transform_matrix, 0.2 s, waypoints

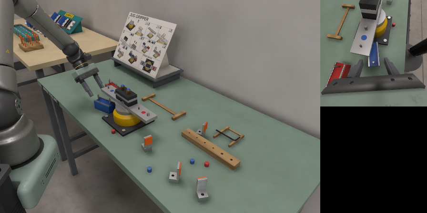R 471 -150 888, -30 -49 -82, -85 53 0, 63. Base. Camera -528 -466 1433, 85 2 -53, 2 -100 0
matrix: -0.430 -0.851 -0.302 0.471 -0.694 0.525 -0.493 -0.150 0.578 -0.003 -0.816 0.888; gripper: 0.063
base: 0.000 0.000 0.000

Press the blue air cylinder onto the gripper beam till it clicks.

matrix: -0.426 -0.851 -0.307 0.457 -0.697 0.525 -0.488 -0.174 0.577 0.006 -0.817 0.850
